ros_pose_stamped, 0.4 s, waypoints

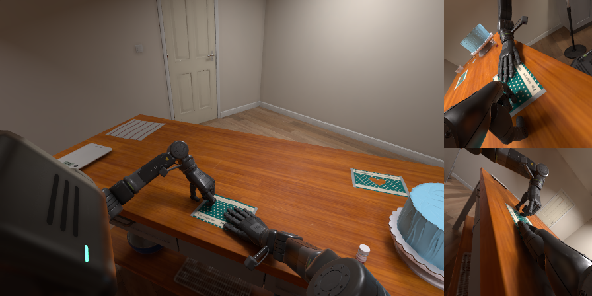R 482 245 848, 5 40 -91, 7 91 41, 30, tips 56 104 74, 27 143 97, 4 153 102, -17 145 98, -40 123 86. L 452 431 896, 2 -3 -100, -37 93 -3, 17, tips 17 -24 106, 17 -70 108, 6 -43 75, -10 -40 66, -22 -39 60. Camera 95 -162 1513, 53 70 -48, 79 -61 -2
right_pose: {position: {x: 0.4824, y: 0.2450, z: 0.8483}, orientation: {x: 0.038, y: 0.978, z: 0.207, w: 0.018}}
right_gripper: {position: 0.0296}
right_thumb: {thumb_x: 0.0558, thumb_y: 0.1037, thumb_z: 0.0741}
right_index: {index_x: 0.0268, index_y: 0.1432, index_z: 0.0975}
right_middle: {middle_x: 0.0044, middle_y: 0.1534, middle_z: 0.1024}
right_ring: {ring_x: -0.0174, ring_y: 0.1449, ring_z: 0.0976}
right_little: {little_x: -0.0400, little_y: 0.1228, little_z: 0.0856}
left_pose: {position: {x: 0.4522, y: 0.4308, z: 0.8958}, orientation: {x: -0.187, y: 0.982, z: -0.014, w: 0.005}}
left_gripper: {position: 0.0173}
left_thumb: {thumb_x: 0.0168, thumb_y: -0.0242, thumb_z: 0.1061}
left_index: {index_x: 0.0169, index_y: -0.0696, index_z: 0.1076}
left_middle: {middle_x: 0.0063, middle_y: -0.0434, middle_z: 0.0745}
left_ring: {ring_x: -0.0100, ring_y: -0.0405, ring_z: 0.0658}
left_little: {little_x: -0.0215, little_y: -0.0387, little_z: 0.0597}

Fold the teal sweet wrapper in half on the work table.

right_pose: {position: {x: 0.4821, y: 0.2447, z: 0.8455}, orientation: {x: 0.038, y: 0.979, z: 0.200, w: 0.018}}
right_gripper: {position: 0.0293}
right_index: {index_x: 0.0268, index_y: 0.1453, index_z: 0.0932}
right_middle: {middle_x: 0.0044, middle_y: 0.1524, middle_z: 0.1024}
right_ring: {ring_x: -0.0174, ring_y: 0.1444, ring_z: 0.0970}
right_little: {little_x: -0.0405, little_y: 0.1243, little_z: 0.0834}
left_pose: {position: {x: 0.4527, y: 0.4307, z: 0.8943}, orientation: {x: -0.187, y: 0.982, z: -0.014, w: 0.005}}
left_gripper: {position: 0.0175}
left_thumb: {thumb_x: 0.0165, thumb_y: -0.0237, thumb_z: 0.1063}
left_index: {index_x: 0.0167, index_y: -0.0694, index_z: 0.1078}
left_middle: {middle_x: 0.0063, middle_y: -0.0438, middle_z: 0.0745}
left_ring: {ring_x: -0.0100, ring_y: -0.0406, ring_z: 0.0659}
left_little: {little_x: -0.0211, little_y: -0.0394, little_z: 0.0599}
